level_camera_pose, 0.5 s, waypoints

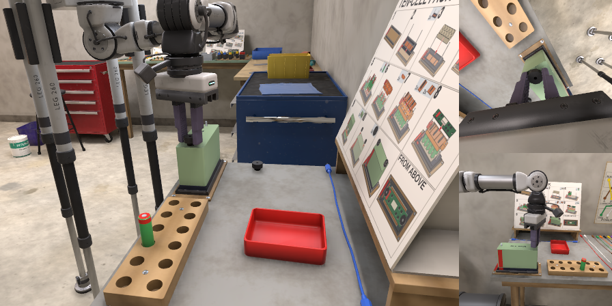R -83 201 596, 0 100 0, -87 0 49, 24. Camera 327, -1 37 93, 100 3 0
R479550399500600500413500549024

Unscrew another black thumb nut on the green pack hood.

R479551399501600500420500440021
